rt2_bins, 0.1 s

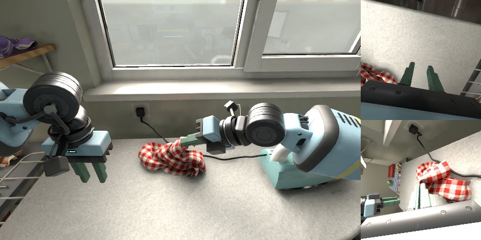R 559 -16 989, 35 76 -55, 30 -64 -70, 2. L 457 205 971, 0 0 -100, 1 100 0, 31. Base. Head 0 34. Camera 212 0 1301, 83 0 -56, 0 -100 0

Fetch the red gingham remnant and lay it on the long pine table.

0 125 128 137 123 130 126 248 128 128 128 128 128 128 183 128 128 128 128 128
